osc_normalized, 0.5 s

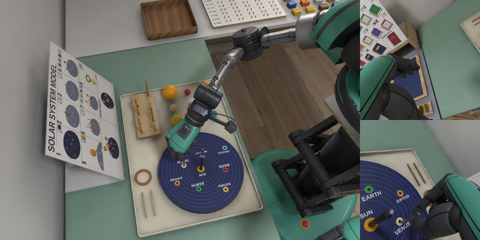R 589 -115 94, 4 1 -100, 90 44 4, 0, tips 16 37 124, 16 54 126, 7 44 70, -10 41 62, -21 39 56. L 404 252 320, 0 -1 -100, -100 -1 0, 96, tips 15 12 123, 21 -106 124, 4 -106 125, -12 -107 122, -28 -104 102. Base. Camera 717 257 911, -17 -52 -84, -94 34 -2

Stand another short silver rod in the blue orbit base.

[-0.002, -0.005, -0.052, 0.031, -0.023, 0.001, 0.99, 0.000, 0.000, 0.000, 0.000, 0.000, 0.000, 0.000, 0.000, 0.000, 0.000, 0.000, 0.000, 0.000, 0.000, 0.000, 0.000, 0.000, 0.000, 0.000, 0.000, 0.000, -1.00, 0.000, 0.000, 0.000, 0.000, 0.000, 0.000, 0.000, 0.000, 0.000, 0.000, 0.000, 0.000, 0.000, 0.000, 0.000, 0.000, 0.000, 0.000]
